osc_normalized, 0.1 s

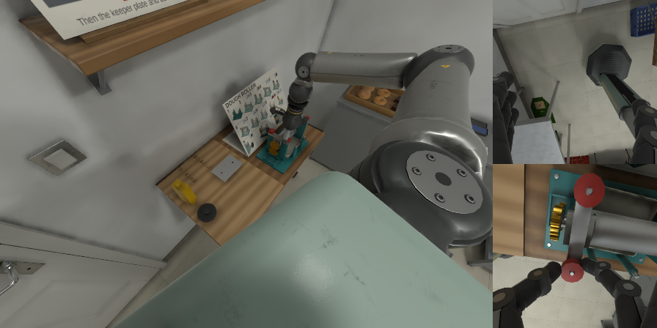R 440 -502 175, 1 0 -100, 50 -87 1, 20, tips 0 -24 141, 23 101 130, 0 13 149, -23 104 128. L 294 468 578, 0 -2 -100, 0 -100 2, 126, tips 0 76 145, 23 -74 147, 0 -74 147, -23 -74 147. Base. Head -36 56. Camera 112 -43 767, 45 -32 -83, -59 -81 0

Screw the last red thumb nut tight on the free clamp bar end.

[0.002, 0.003, 0.001, 0.000, 0.000, 0.000, 0.93, 0.000, -0.004, -0.007, 0.000, 0.000, 0.000, 0.000, 0.014, 0.006, 0.000, 0.000, 0.000, 0.001, 0.003, -0.001, 0.000, 0.000, 0.000, -1.00, 0.000, 0.000, 0.000, 0.000, 0.000, 0.000, 0.000, 0.000, 0.000, 0.000, 0.000, 0.000, 0.000, 0.000, 0.000, 0.000, 0.000]
